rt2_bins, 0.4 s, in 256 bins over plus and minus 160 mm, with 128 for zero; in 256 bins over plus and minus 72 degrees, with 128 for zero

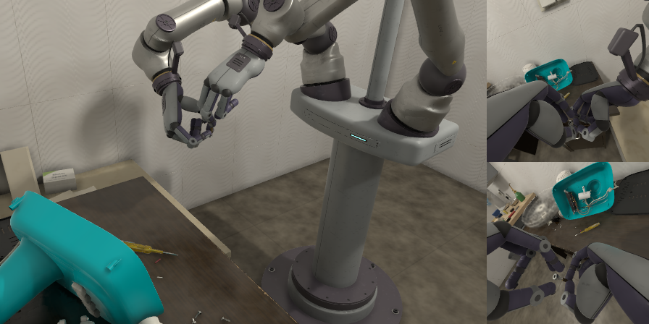R 617 37 894, -58 68 -44, 79 37 -48, 0, tips 18 42 113, 24 57 114, 6 32 84, -11 28 74. L 623 39 946, 5 -25 -97, -97 -25 2, 16, tips 17 -36 136, 24 -68 138, 6 -68 138, -11 -30 88. Camera 1171 747 1340, -58 -65 -49, -76 65 5

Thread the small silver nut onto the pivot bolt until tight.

0 128 128 128 128 128 128 255 128 129 127 128 127 127 128 128 125 128 128 126 128 127 125 130 121 104 215 128 128 128 128 128 128 128 128 128 128 128 128
